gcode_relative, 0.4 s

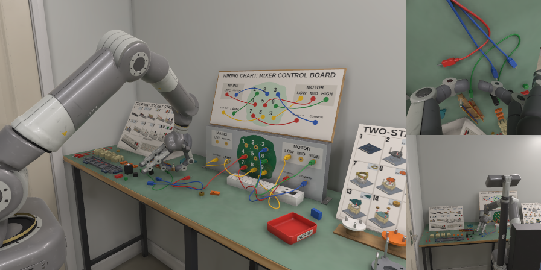R 643 214 36, -8 23 -97, -94 30 15, 16, tips 0 -21 158, 30 125 157, 0 19 160, -30 123 159. Base. Camera 47 -651 416, 65 73 -22, 75 -66 -1

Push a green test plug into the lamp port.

G91 G1 X2.2 Y14.4 Z11.2 A12.6 B-3.5 C0.5 S16.3
